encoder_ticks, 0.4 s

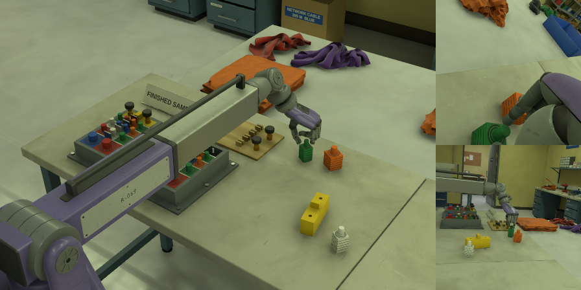R joints -22 89 309 -33 -70 65, 881 244 72, 0 0 -100, 80 -59 0, 9, tips 15 28 122, 15 67 123, 6 36 87, -8 31 78, -18 32 70. Torso joints 652. Base. Camera -58 -935 1115, 39 72 -58, 87 -50 -3
1797,3057,309,1673,1246,2785,9,15,28,122,15,67,123,6,36,87,-8,31,78,-18,32,70,652,0,0,2048

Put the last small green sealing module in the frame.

1797,3056,309,1673,1247,2786,1,15,33,122,15,63,123,6,36,87,-8,31,78,-18,33,70,652,0,0,2048
